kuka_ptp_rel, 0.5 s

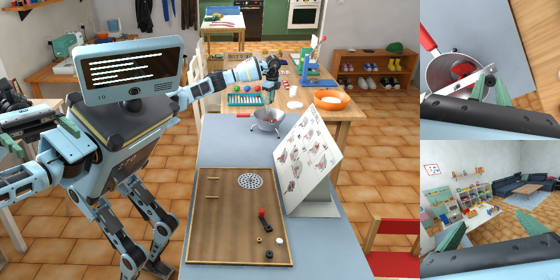R joints 91 93 19 133 84 -91 -139, 341 -418 492, 98 -13 -17, -12 -99 9, 110. L joints 113 86 -58 55 -103 107 136, 359 771 138, 0 0 -100, 18 98 0, 23. Torso joints 303. Base. Camera 941 -700 823, -48 71 -51, 84 54 -3

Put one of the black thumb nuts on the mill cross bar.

L: PTP_REL {A1 -1.36, A2 2.08, A3 -0.56, A4 1.48, A5 1.90, A6 -1.03, A7 -0.12}
L: GRIP(13.1)
